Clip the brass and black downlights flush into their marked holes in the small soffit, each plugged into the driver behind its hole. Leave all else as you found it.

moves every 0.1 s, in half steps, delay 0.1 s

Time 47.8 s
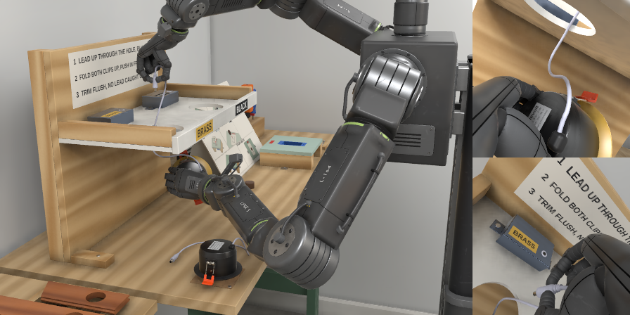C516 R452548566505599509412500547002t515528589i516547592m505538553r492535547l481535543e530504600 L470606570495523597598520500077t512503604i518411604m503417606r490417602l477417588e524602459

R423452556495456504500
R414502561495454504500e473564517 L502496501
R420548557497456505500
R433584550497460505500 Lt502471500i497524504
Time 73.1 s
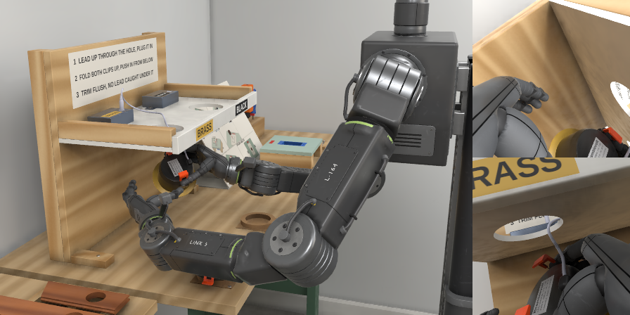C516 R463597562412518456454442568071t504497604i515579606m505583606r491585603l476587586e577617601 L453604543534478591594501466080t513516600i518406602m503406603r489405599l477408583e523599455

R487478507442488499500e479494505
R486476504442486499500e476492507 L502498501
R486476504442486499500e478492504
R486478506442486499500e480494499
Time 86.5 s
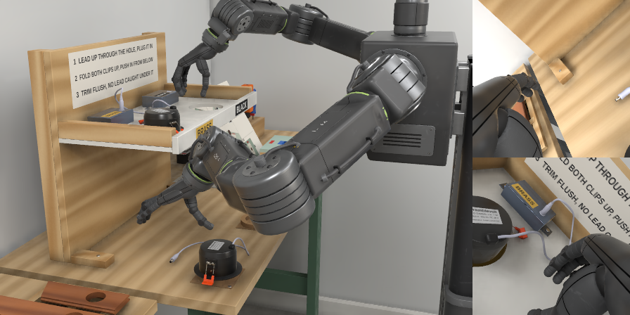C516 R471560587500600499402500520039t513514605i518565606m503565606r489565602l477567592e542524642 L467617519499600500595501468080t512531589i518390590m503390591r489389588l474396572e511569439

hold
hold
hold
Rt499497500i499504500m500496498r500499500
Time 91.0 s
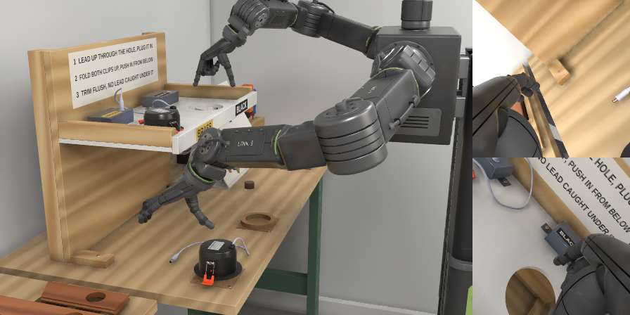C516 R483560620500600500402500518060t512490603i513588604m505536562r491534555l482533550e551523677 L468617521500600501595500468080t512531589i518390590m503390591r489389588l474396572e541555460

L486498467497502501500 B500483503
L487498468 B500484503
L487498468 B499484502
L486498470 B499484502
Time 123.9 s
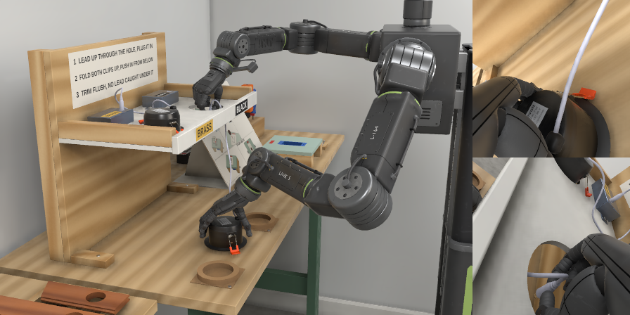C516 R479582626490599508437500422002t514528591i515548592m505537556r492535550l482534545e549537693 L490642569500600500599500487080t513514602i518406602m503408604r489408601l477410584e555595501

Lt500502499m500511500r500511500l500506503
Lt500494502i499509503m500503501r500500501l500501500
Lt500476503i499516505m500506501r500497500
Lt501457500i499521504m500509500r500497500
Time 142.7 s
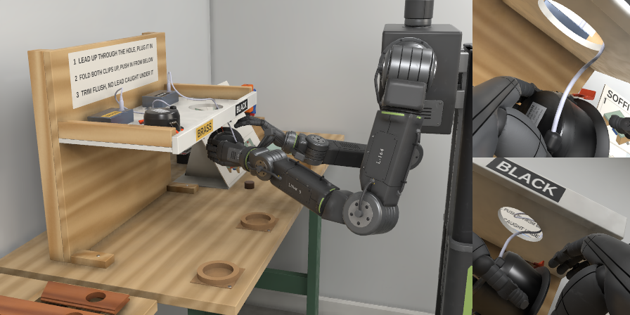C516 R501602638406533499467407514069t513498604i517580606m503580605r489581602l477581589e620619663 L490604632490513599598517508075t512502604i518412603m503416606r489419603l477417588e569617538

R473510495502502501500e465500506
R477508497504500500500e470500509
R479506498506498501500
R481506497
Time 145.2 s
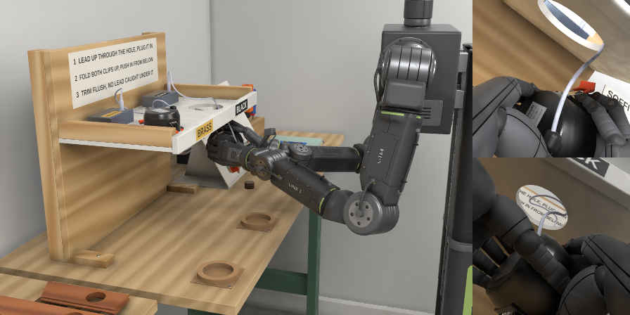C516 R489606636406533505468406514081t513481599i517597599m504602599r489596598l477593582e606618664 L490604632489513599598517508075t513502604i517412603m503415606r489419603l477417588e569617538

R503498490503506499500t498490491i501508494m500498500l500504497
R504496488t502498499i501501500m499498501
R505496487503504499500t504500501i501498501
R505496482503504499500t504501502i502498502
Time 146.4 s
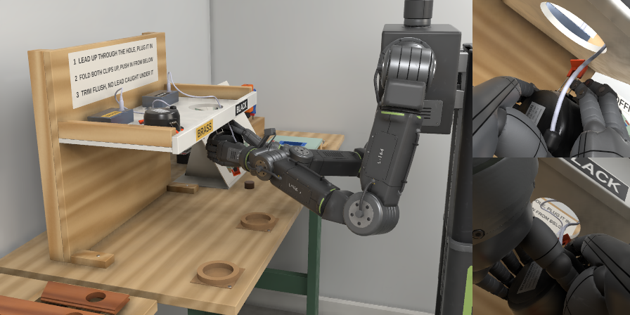C516 R489606629406533512468406513081t506474593i513600597m503603597r489602595l476598577e605619655 L490604631490513599598517508075t513502604i517412603m503415606r489419603l477417588e569617538

R505494473497490501500
R506494476495486502500
R505494478493484501500
R504494480493484501500
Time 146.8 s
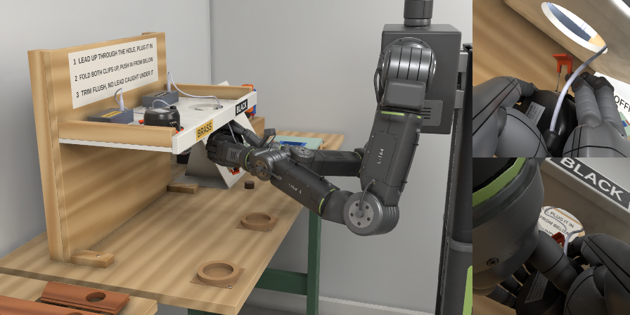C516 R489605625406533506468406514081t505475593i512601596m503603597r489602595l476598577e604619655 L490604630490513599598517508075t513502604i517412603m503415606r489419603l477417588e569617537

Rt508499501r500495503l500496504
hold
hold
hold
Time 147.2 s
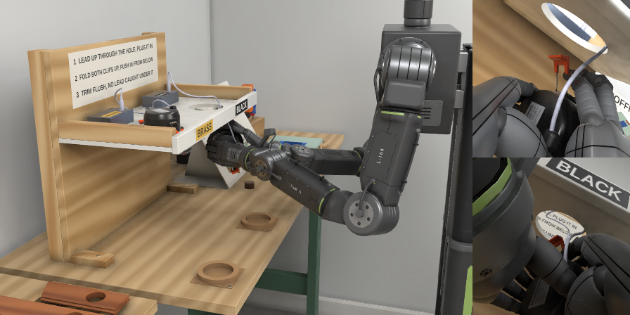C516 R489605624405533500468406514081t503475594i512601596m502603597r489598598l476595581e604619657 L490604630490513599598517508075t513502604i517412603m503415606r489419603l477417588e569617537

hold
R504500488498498499500t510501501i506498501m501498501
R504498488497496501500t509511507i505493504m501495502 Lt499468499i500513503
R504498488496496500500t509523511i505486506m501492503
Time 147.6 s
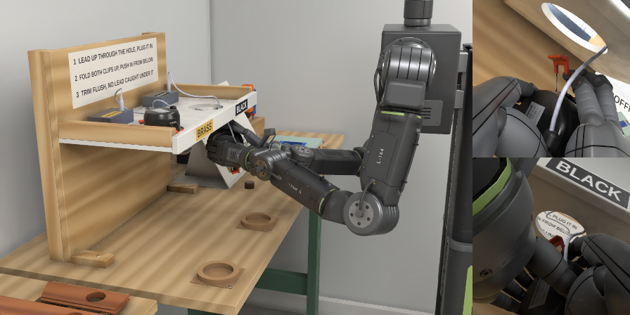C516 R489605624405533499468406515081t503476594i512600596m502602597r489597598l476594581e604619657 L490604630490513599598517508075t512502604i517412603m503415606r489419603l477417588e569617537

R504498488496494500500t510532512i505481507m501490503
R503498490496494500500t509529509
R502498492497494501500t508527505i503482505m501493502r500497502l500497502
R501498494497494501500t508527502i503483505m501493503r500495503l500496503
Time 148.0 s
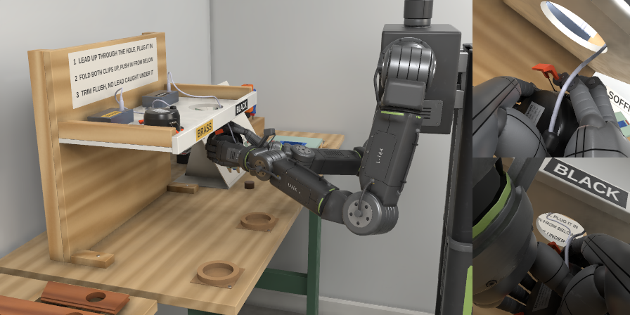C516 R490605623405532496467407516081t505496603i513592601m503592600r489597598l476594581e604619658 L490604631490513599598517508075t511501604i518412603m504415606r489418603l477417588e569617537

R503498495499494502500t508525501i503483505m500494503r500495503l500496503
R502498496502494501500t507524500i503483505m500494503r500495502l500496503
R504496497504492502500t507530498i503478506m500488504r500493501l500494504
R501496498506492501500t506533499i503476505m500486503r500494502l500492505 L505500507t502469499m500519499
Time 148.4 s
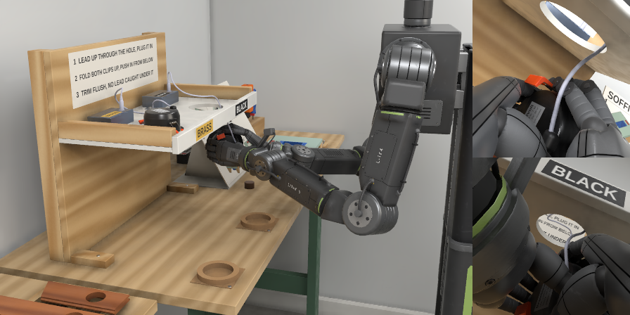C516 R490605623405532493468407516072t507502605i514586604m503588604r489591601l476589585e604619660 L490604631490513599598517508075t511501604i518412603m504415606r489418603l477417588e569617537

R500498500509494500500r501492502l500498501
Rt505535499i503476503r501493502l500498501
Rm500489500l500501499
hold
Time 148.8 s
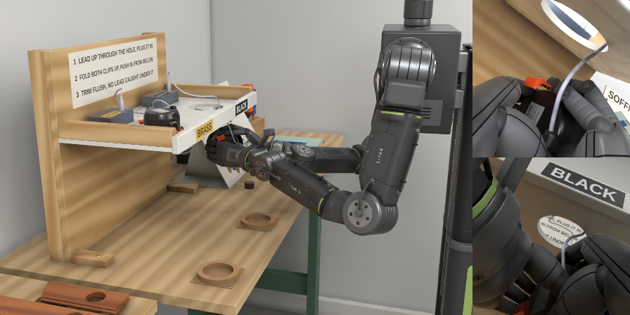C516 R490604624405531491468406512072t509500605i515584606m503584606r489587603l476585587e604619662 L490604631490513599598517508075t512501604i517411603m503415606r489418603l477417588e569617537

Rt505539497i502475500m500486499l500503499
hold
hold
hold
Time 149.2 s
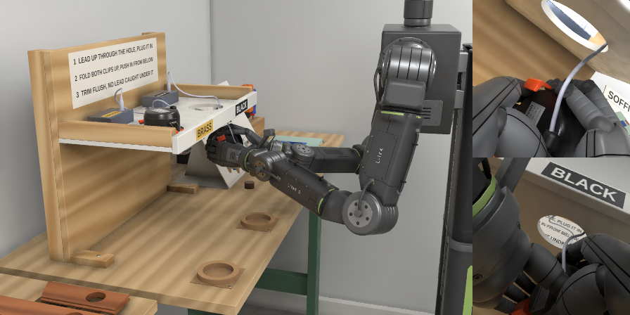C516 R490604624406532491467406512070t511500606i515580605m503584605r489587603l476588586e604619662 L490604631490512599598517508075t512501604i517412603m503415606r489418603l477417588e569617537

Rt503540496i502478500m501485500 Lt501484501i500507502m500510500r500503500
Lt501500500i499500500m500500501r500501500
Lt500501500i500499499m500499500r500499500l500499500
Lt500501500i500499499m500499500r500498500l500498499
Lt500501500i500499499m500499499r500498500l500498499
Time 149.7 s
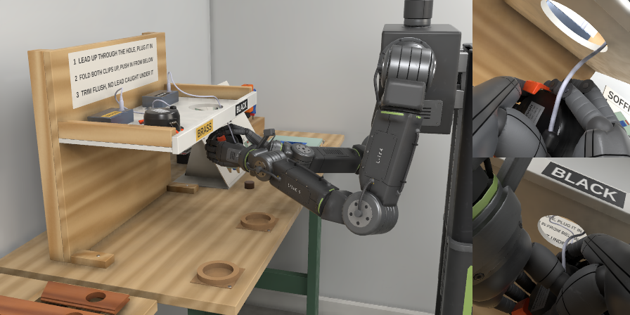C516 R490605624406532491467406512069t511501606i515580605m503585605r489587603l476588586e604619662 L490604631490512599598517508079t512503604i517409602m503413606r489417603l476416588e569617538

Lt500502500i500498499m500498499r500498501l500497498
Lt501510498i501491496m500492496r501491497l501496497
Lt501511497i501489494m501491495l500495497
Lt501508497i501490493m501495497r501493497
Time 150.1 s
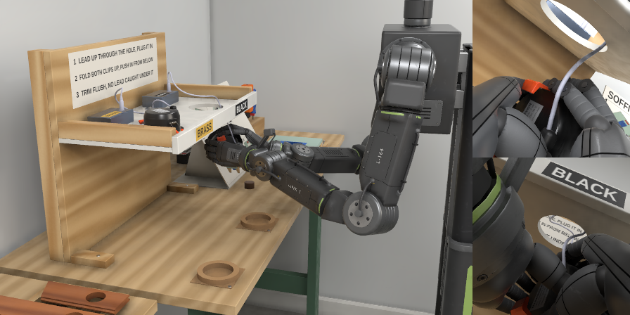C516 R490605623405532491468406512069t513501606i515580605m503585605r489587603l476588586e604619662 L490604631490512599598517508080t512508604i517404599m503409605r489412603l477415587e569617538

Li501493495m501500500
Lt500501499i501496497m500502501l500497498
L503498504t500496502i501497498m500499500r500497498l500496497
Lt500487505i500503502m500501500
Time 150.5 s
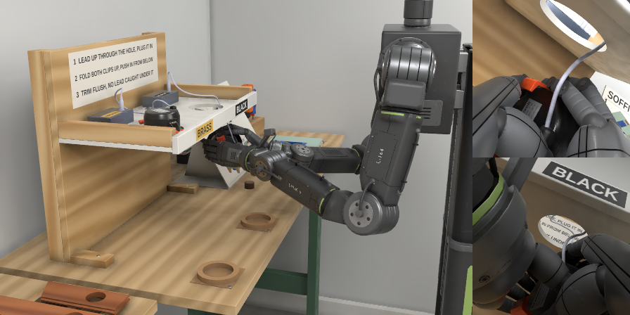C516 R490605623406532491468406512069t513501606i516580605m503585605r489587603l476588586e604618662 L490604631490512599598517508080t512515601i517392592m504405602r490406600l477410584e569617538

Li500504503
L504498497t500490503m500501500
L506496489t500496501
R504498497 L507494474
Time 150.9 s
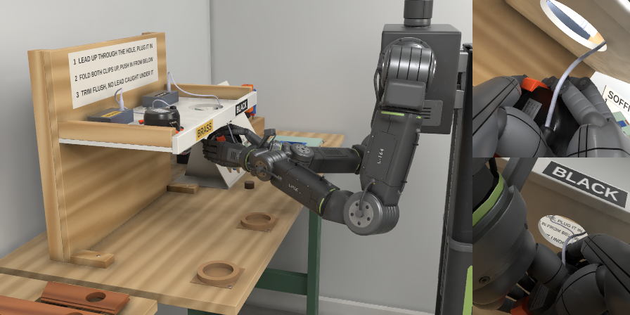C516 R490605623406532491468406512069t513501606i516580605m503585605r489587603l476588586e604618662 L490604631490512599598517508080t513505605i517394593m504406602r490403598l477407582e570617538

L507490456
L507490440t500496501i501503502m500502501r500503502l499501500
L508490430t500503498i500503502r500502501
R500494500491498500500 L504492423503504499500t500513495i500506505m500500501
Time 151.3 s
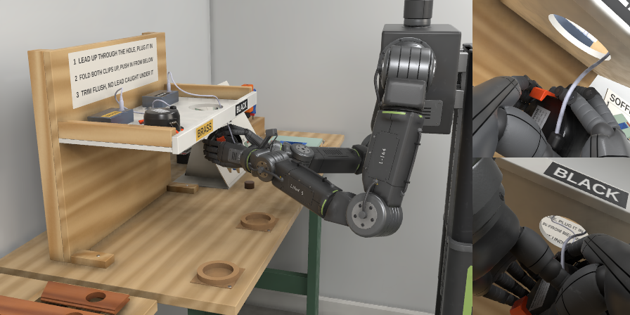C516 R490605623406532491467406511069t513501606i517580605m504585605r489586603l476588586e604619662 L491603626490513599598517508080t512502606i518396594m504406602r490404599l477408583e570616532

R496490503476494499500 L494492422507510495500i500509506l500498499
R490484506460490499500 L480496426514520491500t499514495l500498499
R487482507450488496500 L463500433521530486500t499511496l500498498
R486482506447486497500e485496503 L447504442526536485500t500503499l500498499e348352397
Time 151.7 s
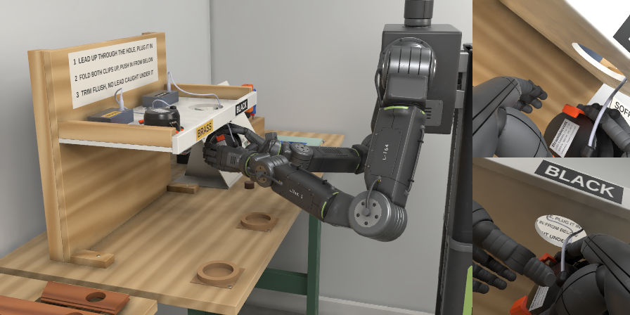C516 R489603623406531485466408520069t513501606i517580605m504585605r489586603l476588586e603618662 L491602614494510599599515504080t513513601i518405601m504406603r490405599l477409584e566610517

R488482505446488496500e479494514 L436508455528538481500l500499499
R487482507447488497500e474492523 L432510466528538481500t500498501
R489482508447488497500e476492519 L435510482528540481500
R489480508447488497500e473490522 L438508492528540481500
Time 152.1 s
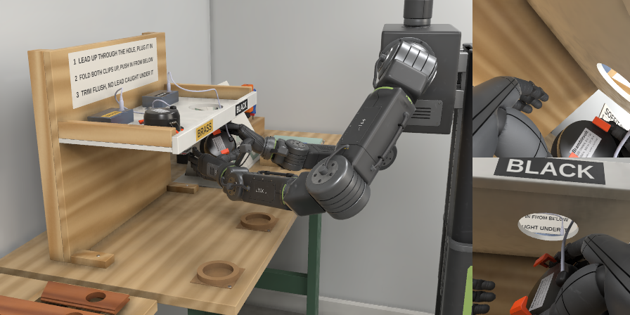C516 R487601623408526470462419544069t513501606i517580605m504585605r489586603l476588586e600618663 L482603606515493599599506485080t513516600i518406601m504406603r490405599l477408583e543588505

R490480506447488497500e475492516 L440508498527542483500
R488480505447486497500e475492516 L453506500522534484500
R488482505447486497500e475490518 L471502503514522491500
R488480505447486497500e478492511
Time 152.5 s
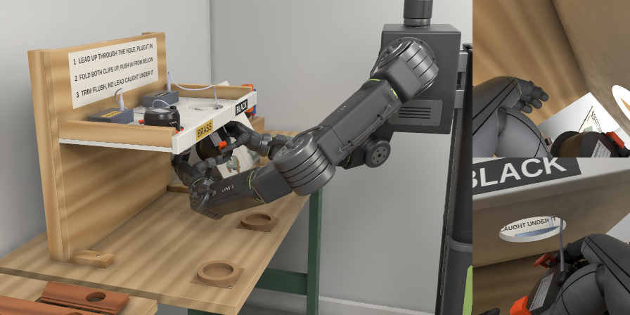C516 R484598624411517457457436564069t513501606i517580605m504585605r489586603l476588586e597616666 L472604604535475590593501464080t512516601i518406601m504406603r490405599l477408583e529582516

R491478504446488496500e479494505
R491478504446488496500e477492508
R489478503446488496500e476492507
R486480504447488497500e479494500
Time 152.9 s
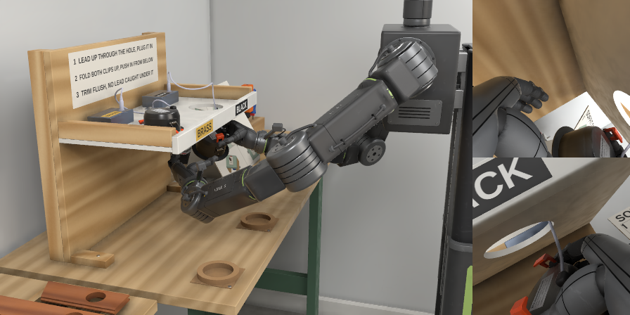C516 R482594624415503447450459577069t513501606i517580605m504585605r489586603l476588586e593615668 L471604605538472588592500460080t512516601i518406601m504406603r490405599l477408583e527582519

R486480504447488497500t502539496e482496495
R486478504447488497500e478492502
R489480503447488497500e478492502
R492484502456490497500
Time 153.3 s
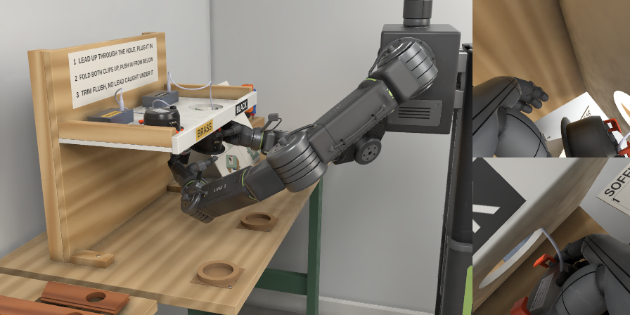C516 R480591624419488442444484582069t513501606i517580605m504585605r489587603l476588586e590614668 L471604605538472588592500460080t512516601i518406601m504406603r490405599l477408583e527582519

R495488502471494498500
hold
R502496501
hold
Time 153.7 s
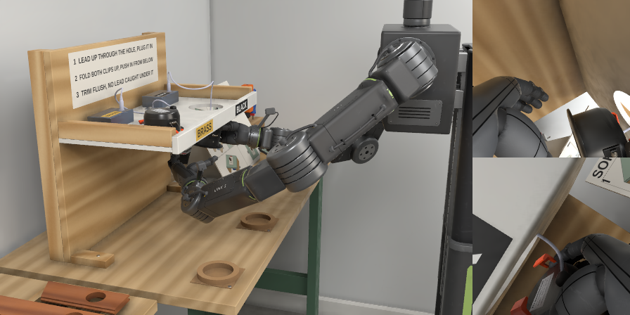C516 R478588624421477442441501580069t513501606i517580605m504585605r489587603l476588586e588614668 L471604605538472588592500460080t512516601i518406601m504406603r490405599l477408583e528582519

hold
Rt503539496
R504498502
R505498503
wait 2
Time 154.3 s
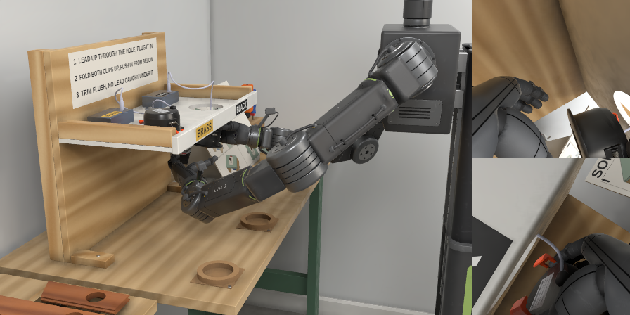C516 R478588624421477442441501580069t514501606i517580605m504585605r489586603l476588586e589614668 L471604605538472588592500460080t512516601i518406601m504406603r490405599l477408583e528582519

R504498502
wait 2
R501488503 Lt500494503i500504503m500506502r500505503l500505504
R499476502 Lt500489504i500509504m500512502r500510503l500509506
R499466502 Lt500488503i500512503m500512501r500511502l500509506
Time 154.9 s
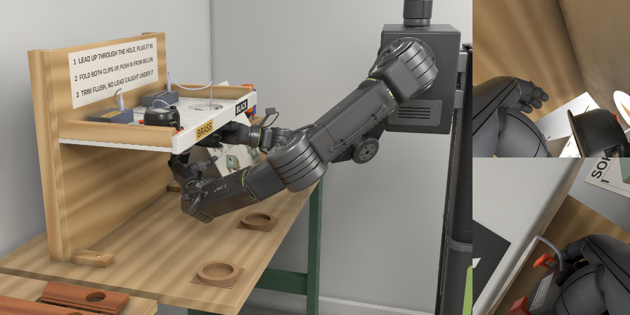C516 R479588625421477442441501580069t514501606i517580605m504585605r489586603l476588586e589614668 L471604605538472588592500460080t512515601i518407602m504407604r490406600l477409583e528582519

R502464501 Lt500495501i500506501m500498500r500506501l500504502
R504468502 Lt500491503i500504502m500499501r500504500l500502501
R504476502 Lt500507498i500500501m500504500l500499500
R504482502 Lt500502500i500504500m500505500r500504500l500502501
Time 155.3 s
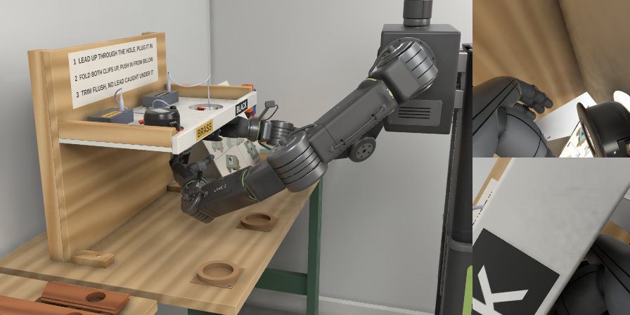C516 R478583625421478442441501581069t514501606i517580605m504585605r489586603l476588586e587613669 L471604605538472588592500460076t512504605i518416605m504413605r490416602l476417588e528582519

R502488501 Lt500498499i500501499m500504500
Lt500497500m500502500l500502501
Lt500497499i500500499
Lt500492501i500505501m500503500
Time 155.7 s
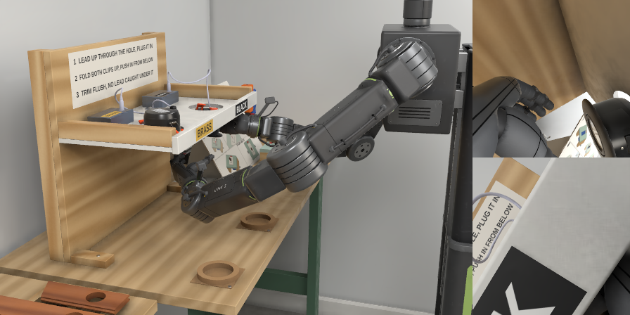C516 R478581625421477442441501580069t514501606i517580605m504585605r489586603l476588586e586612670 L471604605538472588592500460071t513503605i518419605m504419605r490420602l477420590e528582519

Lt501477501i500514501m500507500
Lt500500499i500501500m499500500
Lt500507499i500496499
L504496505m500496500
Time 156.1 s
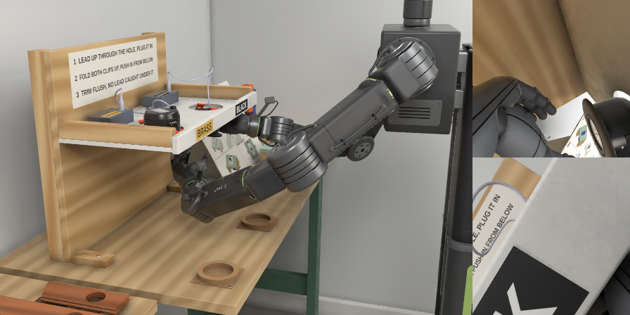C516 R478581625421477442441501580069t514501606i517580605m504585605r489586603l476588586e586612670 L471604605538472588592500460051t513489606i518428606m504424605r490420602l477420590e528582519

L509490534507502504500
L515480569515504506500
L520474594520504509500
L522470595520504509500
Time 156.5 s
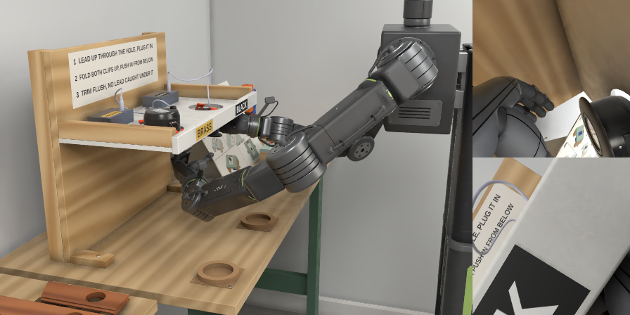C516 R478581625421477442441501581069t514501606i517580605m504585605r489586603l476588586e586612670 L471603609539470587591503460067t513501605i518421605m504420605r490420602l477420590e527584522

L519468571516502508500
L516468542509502505500
L510472519
L508476506
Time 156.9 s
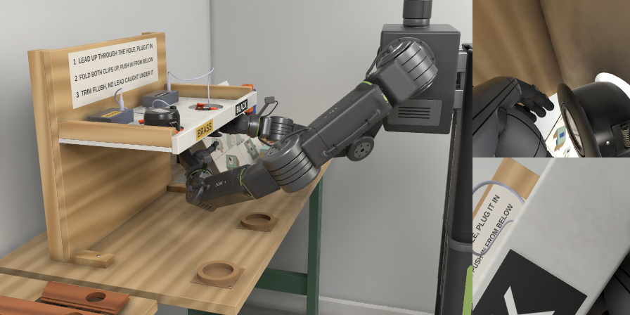C516 R478581625421477442441501581069t514501606i517580605m504585605r489586603l476588586e586612670 L474598621542464583590510458067t513501605i518421605m504420605r490420602l476420590e526587531

hold
hold
hold
Li502500501
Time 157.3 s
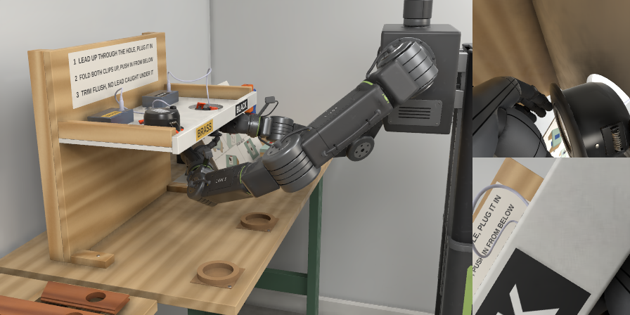C516 R478581625421477442441501581069t514501606i517580605m505585605r490586603l476588586e586612670 L475596622542463583590510458067t512501605i516420605m504420605r490420602l476420590e526586530

hold
Li503500500
Rt500522500i500487501m499491500r500497500
R504504500t500502500i500499500m500499500r500499500 Li504501500
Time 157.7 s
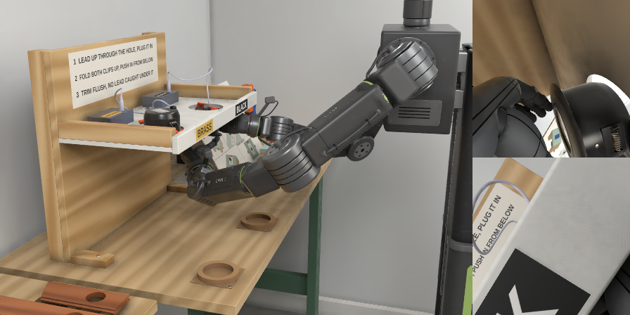C516 R478581625421477443441501581069t514501606i517580605m505585605r490586603l476588586e586612670 L475596622542463583590510458068t512501605i516420605m504420605r490420602l476420590e526586530

R504506502t500499500i500501500m500501500r500501500l500501499 L504494502
R504508502i500501500m500502500r500502500l500502499
R502508501t500503501i500498501m499503500r500503500 Lt502500500
R502510501t500504501i500498501m499503500r500504499l499503498 L505494503t503500500
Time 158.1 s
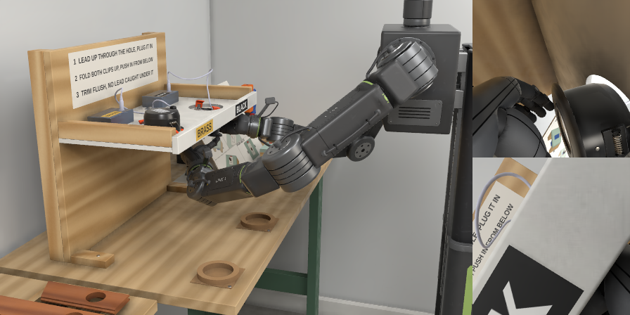C516 R478582625422477442441501580081t515493604i518586604m506587605r490588603l477589585e586612670 L475595622542463583590510458068t511501604i518421605m504420605r490420602l476420590e526586530

R504510502t499497498i500506498m499508497r500508496l499507494
R504512502t496489494i500513494m499511494r500512493l497512490 L504494505t504499500i502500500
R505512503t495486492i500513494m499508496r499509495l496512489 L504494505
R509510505t498491495i500506497m499503498r500503498l498507493
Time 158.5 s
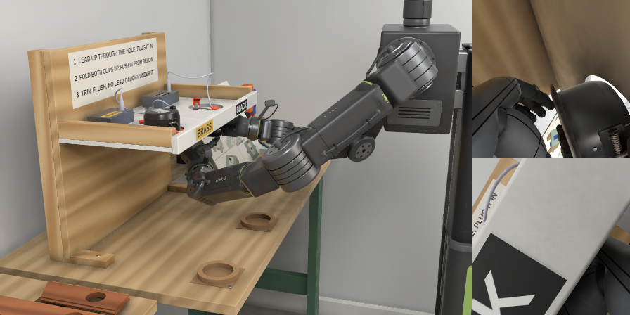C516 R478583625421478442441501581081t513486601i518595601m504597601r490598597l477598578e587613669 L475595622543463583590511458068t512501604i519421605m504420605r490420602l476420590e526586529

R511508506t501498499l500502498 L504496500i499500500
R513510505t503501501i500498501m498497501r500498501l500499501 Li498500500
R515510506m499497502l501498502
R519510510t501500501m500499501l501496504 Lt499501500
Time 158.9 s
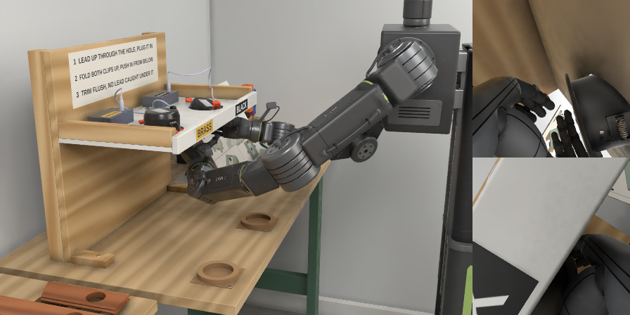C516 R479585626421477442441501581081t513481598i519600598m503598600r490598597l476600576e588613670 L475594623543463583590511458067t514500604i518421605m504420605r490420602l476420590e526586529

R525510518l500496504
R534510525t499500500
R546510533 Lt499500500
R561512543l500499501
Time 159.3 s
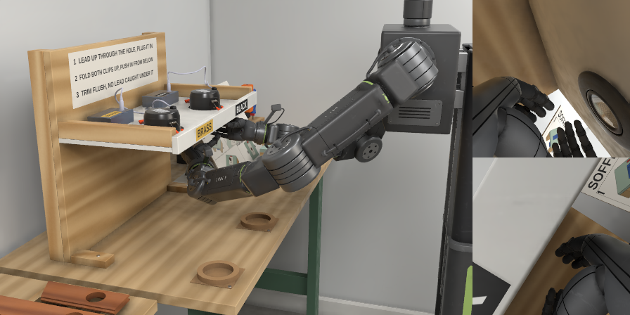C516 R483587629421477442441501580081t513481599i518597600m503598601r490598597l476596580e592614672 L475595622543463583590511458068t513501604i518421605m504420605r490420602l476420590e526586529

R575512555
R588512565
R584510560
R558506540
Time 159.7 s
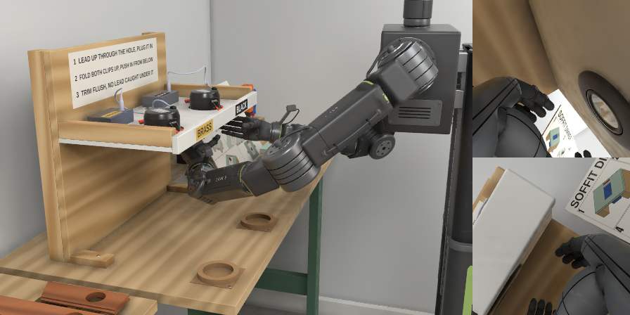C516 R495589638421478443441501581081t513481599i518597600m503598601r490598597l476595580e604614679 L475595622543463583590511458068t513501604i518421605m504420605r490420602l476420590e526586529

hold
hold
hold
hold
